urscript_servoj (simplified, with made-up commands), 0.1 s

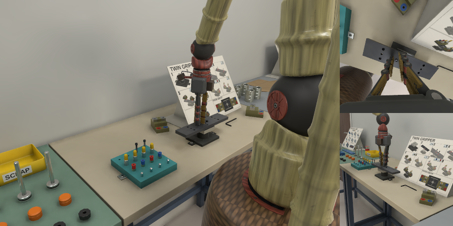R joints 38 10 37 98 0 35 127, 432 -312 93, 0 0 -100, 26 -96 0, 15. Torso joints 262. Camera -35 507 504, 55 -74 -38, -80 -60 1
servoj([0.6628, 0.1766, 0.6450, 1.7045, 0.0006, 0.6090, 2.2120])
rq_move(225)
set_torso([0.262])

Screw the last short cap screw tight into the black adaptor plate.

servoj([0.6613, 0.1641, 0.6502, 1.7178, 0.0033, 0.5958, 1.6965])
